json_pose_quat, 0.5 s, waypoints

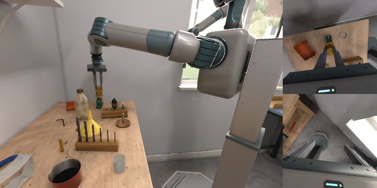R 369 -242 324, 0 0 -100, 0 -100 0, 128. L 739 381 156, 0 0 -100, -60 -80 0, 28. Base. Camera -157 773 407, 70 -65 -30, -67 -74 4
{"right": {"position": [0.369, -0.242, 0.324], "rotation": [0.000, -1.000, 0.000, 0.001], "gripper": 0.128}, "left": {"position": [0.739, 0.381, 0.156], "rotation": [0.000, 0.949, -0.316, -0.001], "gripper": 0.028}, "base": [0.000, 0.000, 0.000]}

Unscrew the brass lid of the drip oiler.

{"left": {"position": [0.739, 0.381, 0.155], "rotation": [0.001, 0.812, -0.584, -0.001], "gripper": 0.040}}
